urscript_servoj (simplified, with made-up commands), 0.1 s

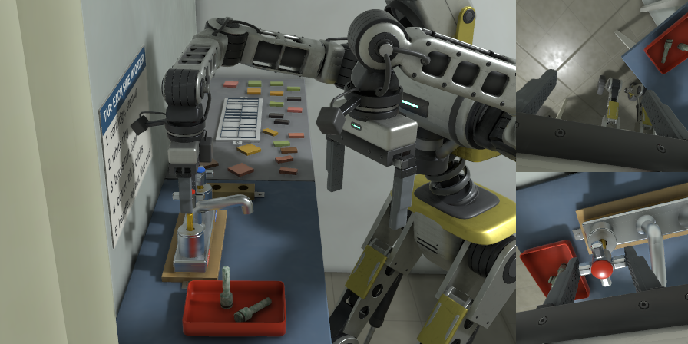R joints 106 22 -102 74 -74 89 -95, 524 -110 154, 0 0 -100, -58 -82 0, 57. L joints 127 44 -104 74 113 -109 30, 477 292 316, 0 0 -100, 0 -100 0, 110. Torso joints 336. Base. Camera 1023 858 728, -50 -75 -43, -83 56 0
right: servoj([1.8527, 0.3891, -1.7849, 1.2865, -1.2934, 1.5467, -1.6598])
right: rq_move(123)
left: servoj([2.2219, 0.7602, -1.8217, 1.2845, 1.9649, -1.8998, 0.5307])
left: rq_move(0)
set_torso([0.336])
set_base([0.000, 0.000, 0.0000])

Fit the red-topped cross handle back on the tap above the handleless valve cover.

right: servoj([1.8379, 0.3916, -1.7902, 1.2942, -1.3039, 1.5308, -1.6554])
right: rq_move(147)
set_base([0.000, 0.000, -0.0001])
